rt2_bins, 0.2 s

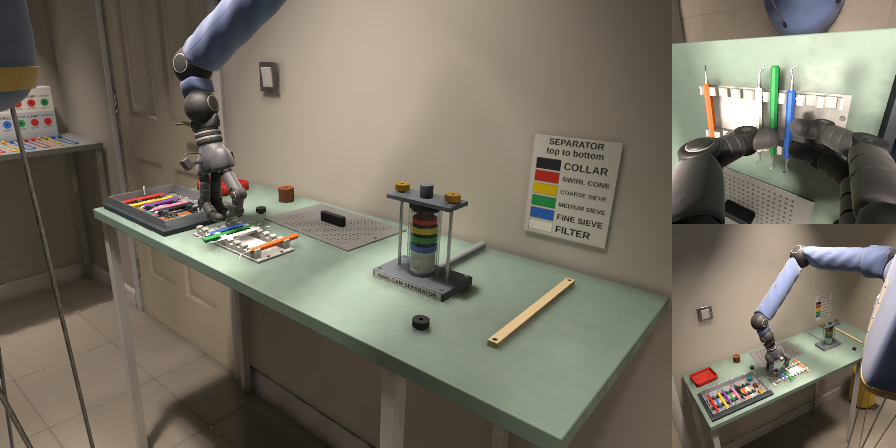R 613 -256 896, -19 -24 -95, 57 76 -31, 12, tips 0 -18 158, 15 16 160, -15 16 160. Base. Camera -481 -652 1267, 94 12 -32, 13 -99 0

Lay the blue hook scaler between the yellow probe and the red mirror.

0 127 129 119 128 128 128 236 128 128 128 128 128 128 128 128 128 128 128 128
